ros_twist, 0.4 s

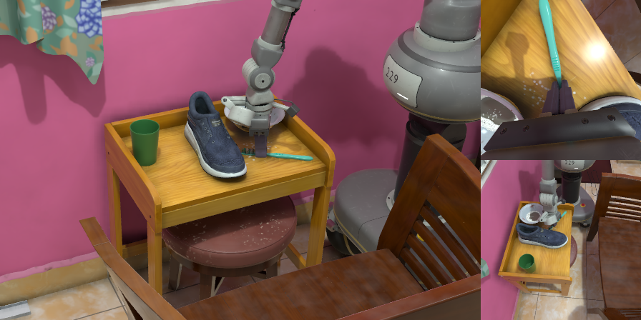R 495 -90 519, -8 5 -100, 52 85 0, 6. Camera 1359 1437 1641, -39 -74 -55, -90 44 5

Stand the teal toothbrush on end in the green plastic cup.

twist: {linear: {x: 0.016, y: -0.006, z: 0.141}, angular: {x: -0.05, y: -0.06, z: 0.00}}
gripper: {position: 0.000}
